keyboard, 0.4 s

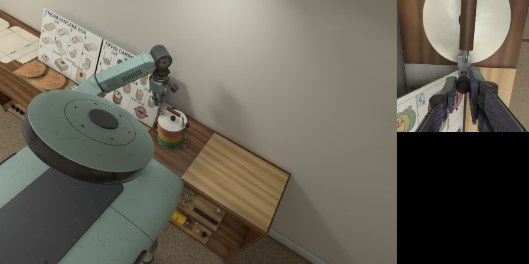R -57 820 773, 0 100 0, -48 0 -88, 16. Base. Camera 1037, 12 79 60, 99 -15 0

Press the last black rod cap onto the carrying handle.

> f20 x7
